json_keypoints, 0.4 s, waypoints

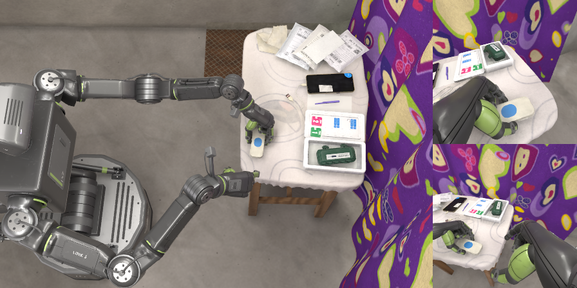R 650 -15 135, 6 55 -83, 99 -10 1, 45, tips 15 6 124, 15 87 125, 6 44 74, -10 41 66, -21 39 60. L 709 134 17, -4 -47 -88, -100 8 0, 29, tips 15 -12 124, 15 -67 126, 7 -45 63, -10 -42 56, -22 -41 51. Camera 640 -531 1610, -5 38 -92, 100 4 -3
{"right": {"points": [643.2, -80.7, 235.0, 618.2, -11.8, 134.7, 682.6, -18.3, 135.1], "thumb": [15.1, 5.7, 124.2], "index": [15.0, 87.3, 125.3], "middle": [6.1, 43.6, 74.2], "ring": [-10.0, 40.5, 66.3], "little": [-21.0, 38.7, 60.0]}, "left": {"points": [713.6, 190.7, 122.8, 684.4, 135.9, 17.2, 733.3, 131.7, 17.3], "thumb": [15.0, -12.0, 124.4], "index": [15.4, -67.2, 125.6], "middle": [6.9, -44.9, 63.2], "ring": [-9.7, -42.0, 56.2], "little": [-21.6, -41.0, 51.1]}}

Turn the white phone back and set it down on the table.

{"right": {"points": [643.3, -80.6, 234.9, 618.3, -11.7, 134.6, 682.6, -18.2, 134.9], "thumb": [15.3, 5.6, 124.3], "index": [15.3, 87.5, 125.4], "middle": [6.1, 43.6, 74.1], "ring": [-10.1, 40.6, 65.8], "little": [-20.7, 38.6, 60.0]}, "left": {"points": [713.6, 190.9, 121.7, 678.2, 136.7, 16.1, 739.3, 131.5, 16.1], "thumb": [15.1, -6.1, 124.4], "index": [15.5, -82.3, 125.6], "middle": [6.9, -43.4, 70.1], "ring": [-9.6, -40.3, 60.9], "little": [-21.1, -39.0, 54.6]}}
